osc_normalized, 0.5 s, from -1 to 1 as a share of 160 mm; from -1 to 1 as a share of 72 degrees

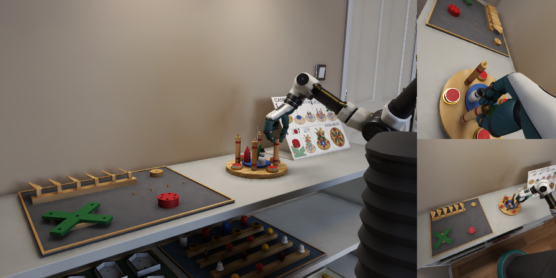R 531 -307 948, -2 3 -100, 74 67 0, 13, tips 15 33 124, 23 61 125, 7 61 125, -10 40 60, -21 40 54. Base. Camera 33 871 1205, 56 -81 -20, -82 -57 0

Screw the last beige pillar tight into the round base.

[-0.005, 0.003, 0.003, -0.015, 0.018, -0.777, 1.00, 0.001, 0.020, -0.006, 0.003, -0.009, -0.002, -0.005, -0.009, 0.002, 0.001, 0.007, -0.011, -0.005, 0.011, -0.018, 0.000, 0.000, 0.000]
